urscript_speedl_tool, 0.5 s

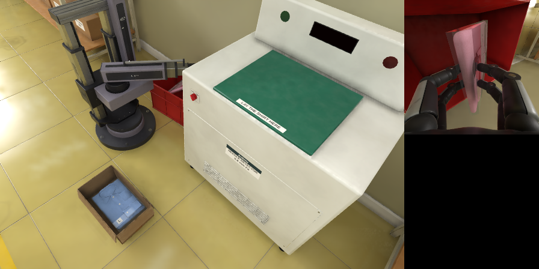R -30 1228 1514, -32 83 46, -64 -55 54, 21, tips 18 -20 144, 18 17 144, -18 18 145, -18 -19 144. Camera 1611, 3 78 63, 100 -4 0

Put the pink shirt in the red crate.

speedl(in_tool([0.012, -0.056, 0.083, 0.00, 0.00, 0.00]), a=5)
rq_move(242)
set_thumb([0.000, 0.000, 0.000])
set_index([0.000, 0.000, 0.000])
set_middle([0.000, 0.000, 0.000])
set_ring([0.000, 0.000, 0.000])
